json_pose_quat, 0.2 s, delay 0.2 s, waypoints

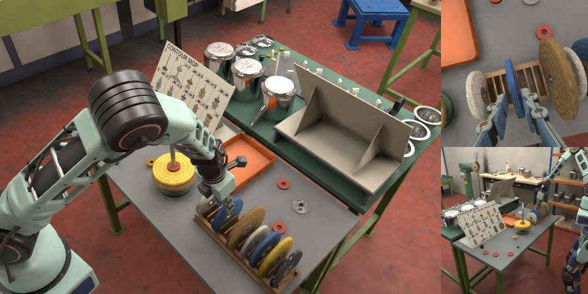R 496 -163 161, 26 -4 -97, -16 -99 0, 25. Base. Camera -34 -514 1046, 57 40 -71, 61 -79 4
{"arm": {"position": [0.496, -0.163, 0.161], "rotation": [0.010, 0.988, -0.079, 0.130], "gripper": 0.025}, "base": [0.000, 0.000, 0.000]}

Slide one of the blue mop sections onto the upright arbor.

{"arm": {"position": [0.499, -0.163, 0.149], "rotation": [0.011, 0.988, -0.080, 0.131]}}
